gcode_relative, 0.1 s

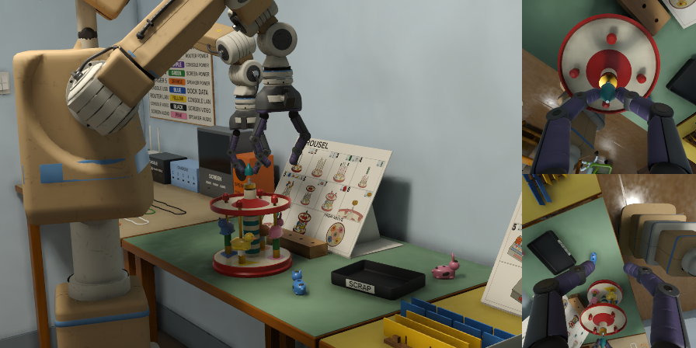R 370 -109 1111, 0 0 -100, -100 4 0, 37, tips 0 -27 145, 0 27 146. L 395 250 1031, 0 0 -100, 87 -50 0, 16, tips 0 15 146, 0 -18 146. Base. Camera -39 -1503 1356, 25 95 -18, 96 -26 -3

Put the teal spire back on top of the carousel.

T1 G91 G1 X0.0 Y0.0 Z0.0 A0.0 B0.0 C0.0 S37.7
T2 G91 G1 X1.3 Y0.1 Z-1.9 A0.0 B0.0 C0.0 S0.1
T2 M100 (thumb) 0.0 -11.0 -9.0
T2 M100 (index) 0.0 14.0 -14.0
